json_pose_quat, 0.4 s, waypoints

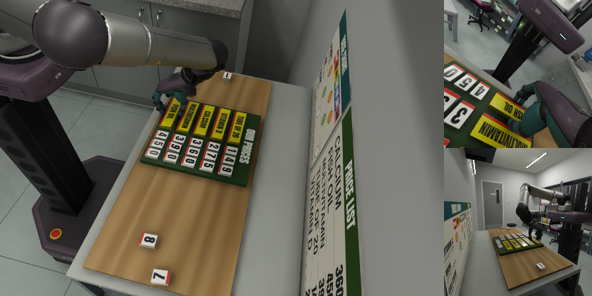R 401 72 42, 0 -2 -100, -100 1 0, 38, tips 16 21 124, 24 74 125, 6 74 125, -11 43 56, -22 41 51. Base. Camera 642 -515 682, -8 61 -79, 97 22 7
{"arm": {"position": [0.401, 0.072, 0.042], "rotation": [0.008, 0.702, -0.712, 0.005], "gripper": 0.038, "thumb": [0.016, 0.021, 0.124], "index": [0.024, 0.074, 0.125], "middle": [0.006, 0.074, 0.125], "ring": [-0.011, 0.043, 0.056], "little": [-0.022, 0.041, 0.051]}, "base": [0.000, 0.000, 0.000]}

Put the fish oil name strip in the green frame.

{"arm": {"position": [0.399, 0.072, 0.051], "gripper": 0.042, "thumb": [0.015, 0.017, 0.124], "middle": [0.006, 0.075, 0.125], "ring": [-0.011, 0.043, 0.055], "little": [-0.021, 0.041, 0.051]}}
